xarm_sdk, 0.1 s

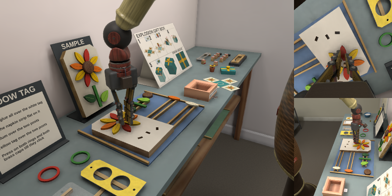R 583 379 69, 0 -1 -100, 32 95 -1, 13. Camera 68 814 465, 62 -66 -43, -74 -68 -3
arm.set_servo_cartesian([582.6, 379.2, 69.1, -179.3, 0.0, 161.3])
arm.set_gripper_position(85)

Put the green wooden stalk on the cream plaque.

arm.set_servo_cartesian([592.5, 359.8, 81.8, -179.5, 0.0, 141.8])
arm.set_gripper_position(134)
